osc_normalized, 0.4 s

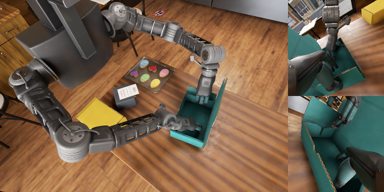R 562 89 16, 1 1 -100, 68 73 1, 96, tips 15 -12 123, 21 104 125, 4 107 125, -13 107 121. L 540 239 121, -7 19 -98, -35 92 20, 44, tips 15 -14 124, 22 -75 125, 4 -72 125, -13 -73 122. Base. Camera 698 -239 839, -45 36 -82, 77 63 -14

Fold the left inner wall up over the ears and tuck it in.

[0.000, 0.000, 0.000, 0.000, 0.000, 0.000, -1.00, 0.000, 0.000, 0.000, 0.000, 0.000, 0.000, 0.000, 0.000, 0.000, 0.000, 0.000, 0.000, 0.001, 0.022, 0.025, -0.072, -0.031, 0.000, -0.28, 0.013, 0.010, -0.003, 0.000, 0.000, 0.000, 0.000, -0.011, 0.000, 0.000, -0.029, 0.001, 0.000, 0.000, 0.000]
